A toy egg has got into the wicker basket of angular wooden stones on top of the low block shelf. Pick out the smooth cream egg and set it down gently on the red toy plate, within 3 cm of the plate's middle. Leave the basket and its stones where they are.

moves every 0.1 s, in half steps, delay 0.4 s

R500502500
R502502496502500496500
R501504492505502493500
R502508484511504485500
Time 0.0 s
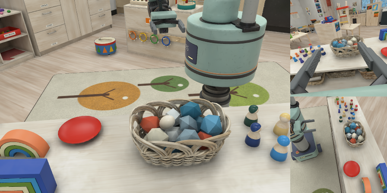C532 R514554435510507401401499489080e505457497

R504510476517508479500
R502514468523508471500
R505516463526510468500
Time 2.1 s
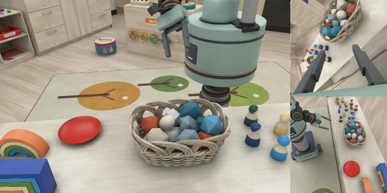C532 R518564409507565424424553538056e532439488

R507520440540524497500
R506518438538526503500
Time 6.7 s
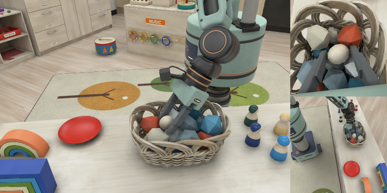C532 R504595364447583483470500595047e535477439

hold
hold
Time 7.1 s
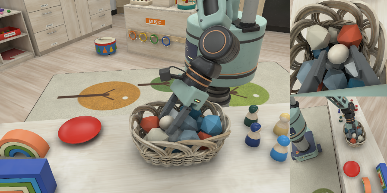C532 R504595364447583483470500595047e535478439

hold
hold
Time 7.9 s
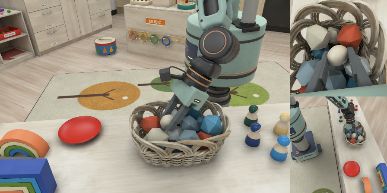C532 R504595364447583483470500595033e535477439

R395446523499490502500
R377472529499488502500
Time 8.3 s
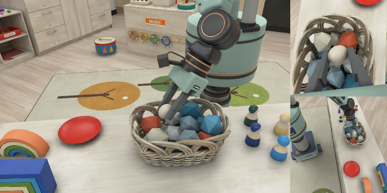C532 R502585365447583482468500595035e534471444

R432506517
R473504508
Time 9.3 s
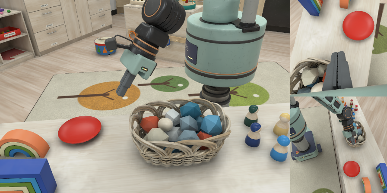C532 R474578371448582477459500591000e522468455

R532502496496454514500
R532502496496454514511
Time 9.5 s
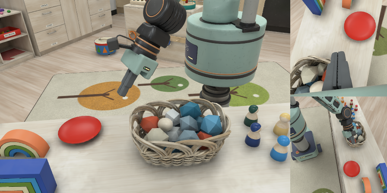C532 R476578371448581473454500589000e523467455

R532500496499454513500
R534500497501454513521
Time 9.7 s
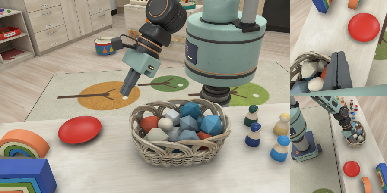C532 R478578370449579466445500583000e524465456

R536502498504454512500
R536504498505454513512
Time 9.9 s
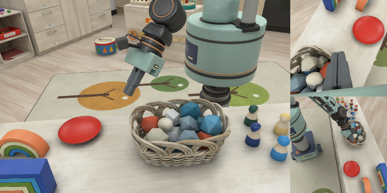C532 R480578370451577459434498575000e524464457

R535504499509454510500
R539504501511454509511
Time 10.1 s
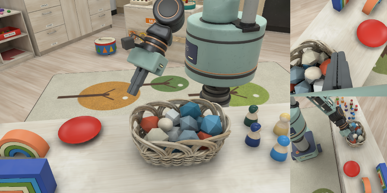C532 R483578369454575452425496566002e523463459

R539504501512454507500
R540504502512454507500
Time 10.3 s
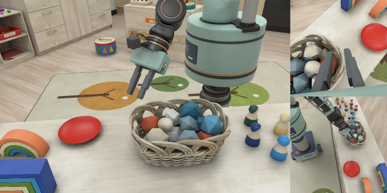C532 R486578369458574447417492555021e521463461

R540506503515454506500
R543506505516454504500
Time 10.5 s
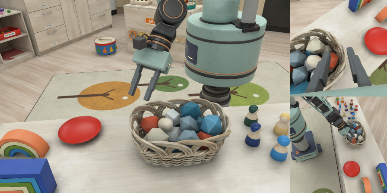C532 R489578369463574443411488543032e519462463

R543506505516456502500
R543506507515460500500
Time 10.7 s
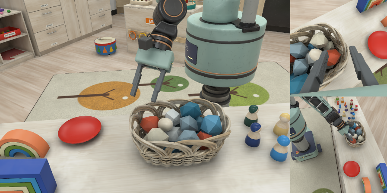C532 R492578369469575441406485530043e519462464

R539504505513464499500
R534504506511470500500
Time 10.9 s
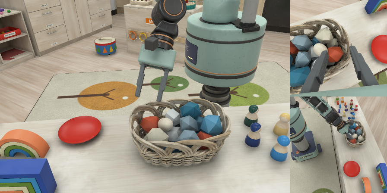C532 R495579369475577441403482517043e519461465

R527504503507476499500
R518504503504484500500
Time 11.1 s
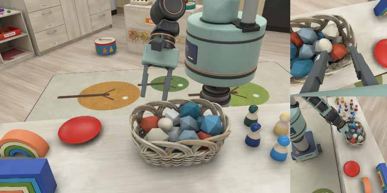C532 R499579370482579442402480503043e521460464

R510502502
R506502502502496501500
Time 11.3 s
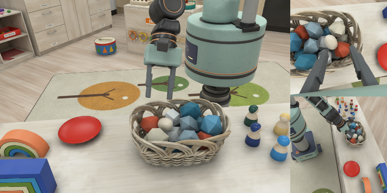C532 R502579370489582443402481491043e523459464

hold
hold
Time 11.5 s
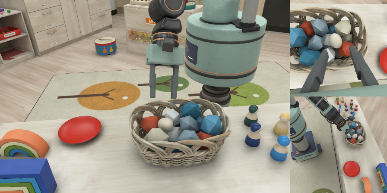C532 R505579370493583445403481483043e524459463

hold
R500510496500498496500
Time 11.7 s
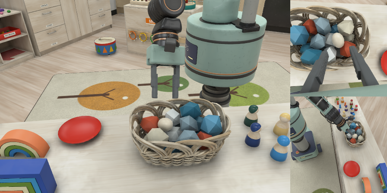C532 R506579371495584445404481480043e524459463

R498518490500496489500
R492534482501496483500
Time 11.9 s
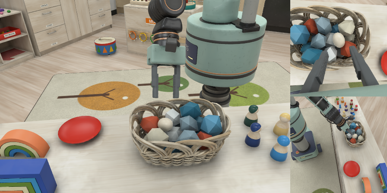C532 R506579371495584446404481479043e524458463

R491546475500494478500
R496552468501496481500
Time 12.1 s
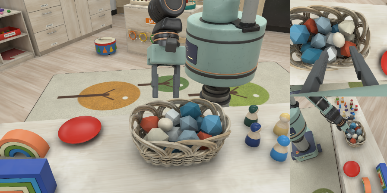C532 R506579371495584446404481479043e524458463

R500552468501496487500
R503546471
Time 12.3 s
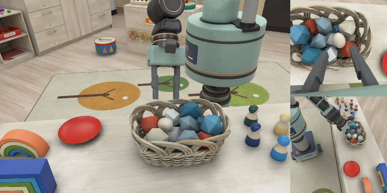C532 R506581370498584446404483478043e523460463

R504542476
R503534482
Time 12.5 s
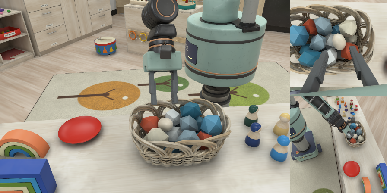C532 R505584368503584446403489477043e519464462

R502526484
hold
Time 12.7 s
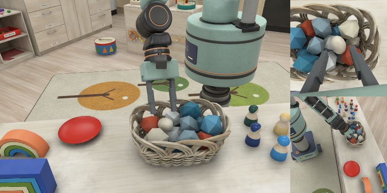C532 R505588365508584446403494475043e517469459

R500508496
hold
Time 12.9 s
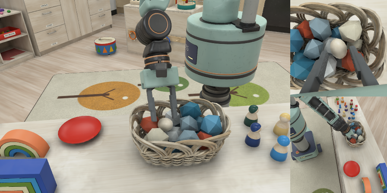C532 R505592363509584447403495475043e516472457

R502502501500500500460
R502502501500500500460
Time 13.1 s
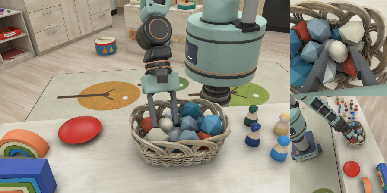C532 R506594362509584447403495475043e515475455

R502502501500500500460
R500502500
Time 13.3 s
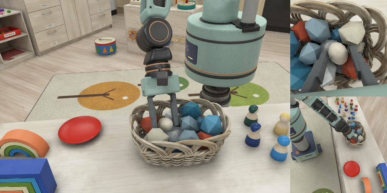C532 R506595361509584446403494475043e515475455

R500502500500500500468
hold
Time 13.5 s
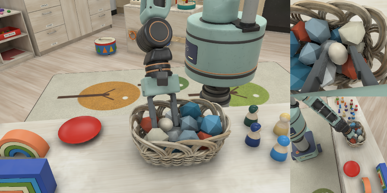C532 R506595361509584446403494475043e515475455

hold
hold
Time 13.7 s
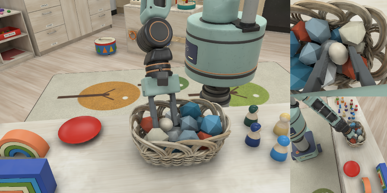C532 R506595361509584446403494475032e515475455

hold
hold
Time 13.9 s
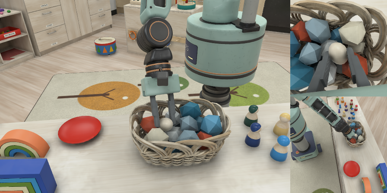C532 R506595361509584446403494475030e515475455

R500490500
R500476500
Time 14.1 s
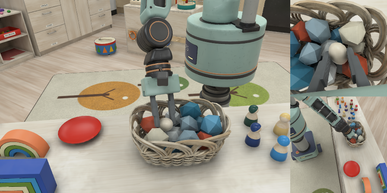C532 R506595361509584446403494475030e515475455

R497452501500502500500
R490436504500506500500
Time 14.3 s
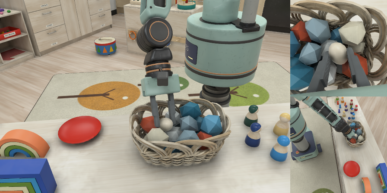C532 R506595361509584446403494475030e515475455

R465424511498510499500
R435426521499516497500
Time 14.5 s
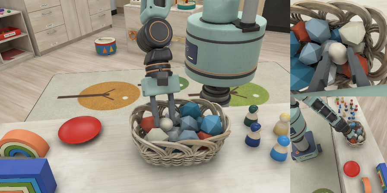C532 R506595361509584446403495475030e515475455

R403444531499518497500
R383466536499520497500
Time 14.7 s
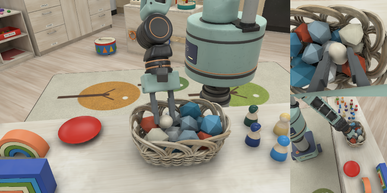C532 R506591361509584446403494475030e517473455

R374490538499520497500e463508532
R373504540499520497500
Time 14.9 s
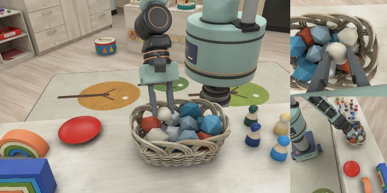C532 R504585361508584446403494478030e519468457

R370516541499520497500
R371524540499520497500
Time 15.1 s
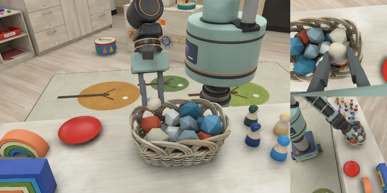C532 R496579364505584445402495483030e520465460

R373534540499520497500
R378546538499520497500
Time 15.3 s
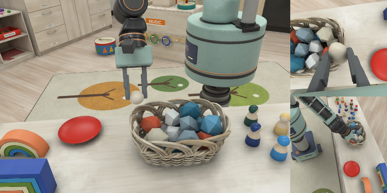C532 R486577367503583445401496489030e517465462

R390562536499520497500
R409574531499520497500
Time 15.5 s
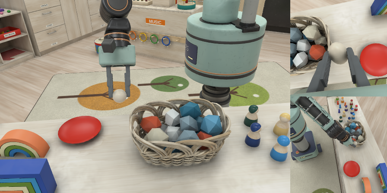C532 R475578370501583445400497494030e513468464

R434578523498518499500
R457576515500514500500
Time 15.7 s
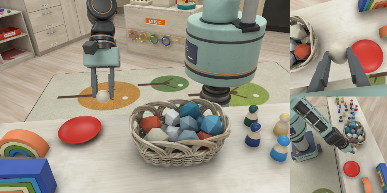C532 R464581373498583444400498500030e509472466

R477562508
R494546504500506500500
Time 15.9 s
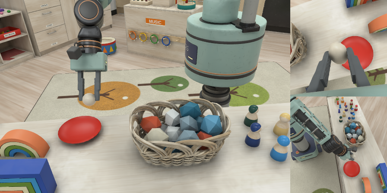C532 R454585377496583445400499506030e504477466

R497526501
R499514502
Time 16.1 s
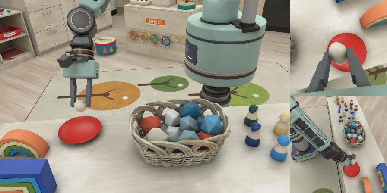C532 R447592379494583445401500511030e500483466

R497504501
hold
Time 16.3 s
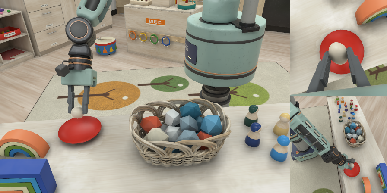C532 R445598379492583445401500514030e499487465

hold
hold
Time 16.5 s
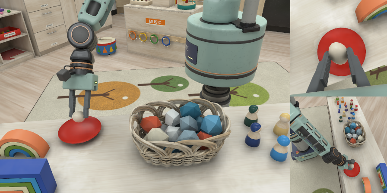C532 R445601379491583445401500516030e498489465

R502500501
R503502499
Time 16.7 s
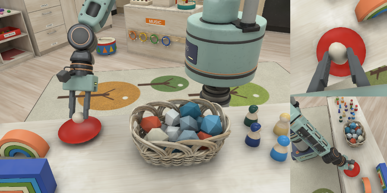C532 R445601379491583445401500516030e498490465

R502512501
R501522503
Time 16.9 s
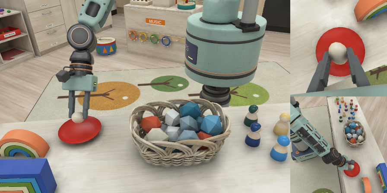C532 R444601380491583445401500516030e498490465

R501530503
R499528502
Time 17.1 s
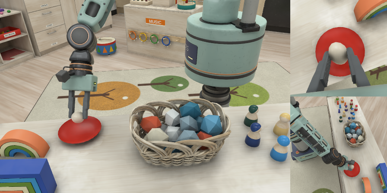C532 R444601380491583445401500516030e498490465

R500528500
R501522498
